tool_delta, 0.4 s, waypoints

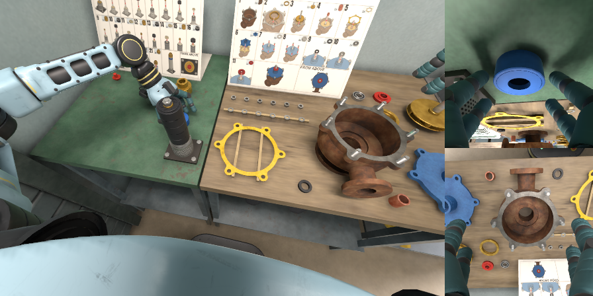R 365 166 210, 0 100 0, -98 0 21, 112, tips 19 -66 131, 19 66 131, -19 66 131, -19 -66 131. L -126 436 385, 46 87 -19, 38 0 93, 65, tips 19 41 131, 19 -41 132, -19 -41 131, -19 41 132. Base. Camera 1286, 0 85 53, 100 0 0

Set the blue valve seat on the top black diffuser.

R500500500i500500500 L500500500500500500477t500488500i500511500m500512500r500489500 B500500500
